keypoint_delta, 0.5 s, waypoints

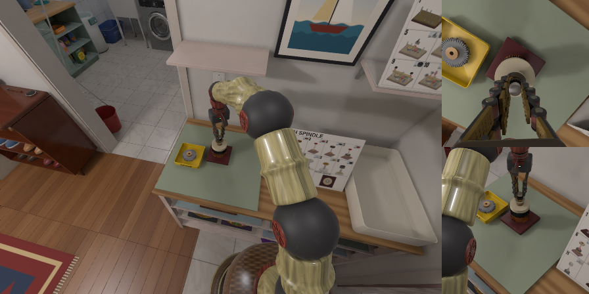R -6 746 642, 1 100 0, 93 0 37, 18. Camera 1769, 0 80 60, 100 0 0

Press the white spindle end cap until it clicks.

R500497499462501487537500516
